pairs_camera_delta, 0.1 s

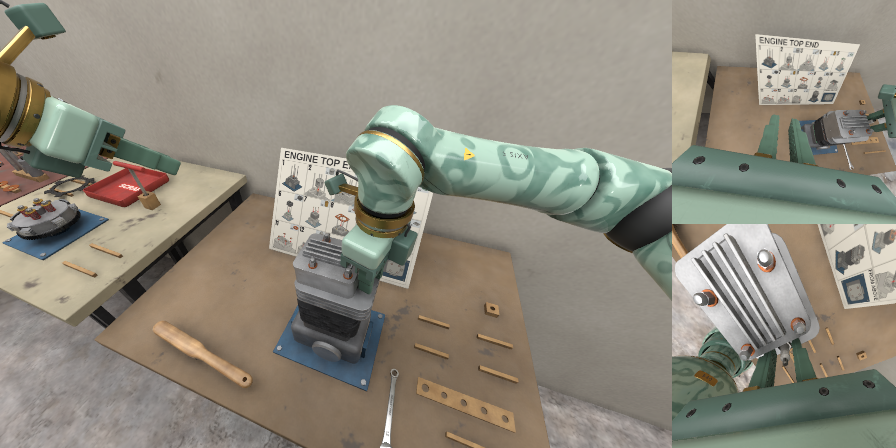R 55 85 393, -1 74 68, 57 -55 61, 23. L -235 -84 342, 40 14 90, 82 37 -43, 15. Base. Head 0 41. Camera 568, 0 -75 -66

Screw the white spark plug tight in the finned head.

R: position x=+1 y=-1 z=+1 rotation rx=+0.0 ry=-7.7 rz=-7.5 | base forward=+0 left=+0 turn_left=+0.0
